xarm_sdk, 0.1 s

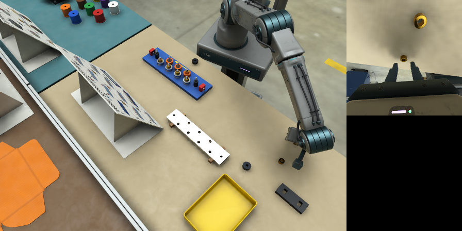R 437 444 38, -51 -7 -86, 15 -99 -1, 34. Base. Camera 1035 323 883, -45 -32 -83, -53 85 -4
arm.set_servo_cartesian([436.9, 444.4, 37.9, -179.3, 30.8, 8.7])
arm.set_gripper_position(265)
base.move(0.0, 0.0, 0.0)

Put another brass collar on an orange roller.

arm.set_servo_cartesian([436.7, 444.0, 33.9, -179.3, 30.7, 8.7])
base.move(-0.1, 0.0, 0.0)
